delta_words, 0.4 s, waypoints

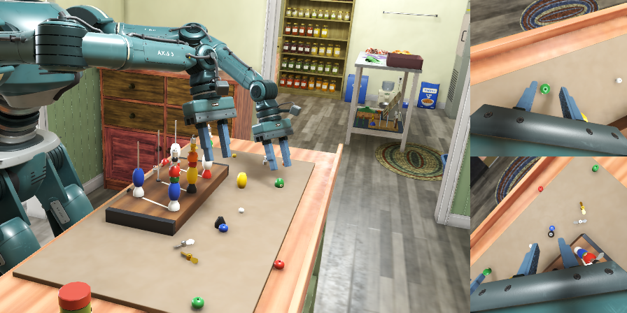R -18 329 951, 24 93 -29, -76 0 -65, 38. L 153 429 1186, 28 90 -33, -76 0 -66, 44. Base. Camera 508, 2 33 94, 100 -6 0

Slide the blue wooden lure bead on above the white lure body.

R right 25 down 88 near 40 tipaway 5 cw 15 tipleft 3 L right 4 down 19 away 1 ccw 2 B500500500
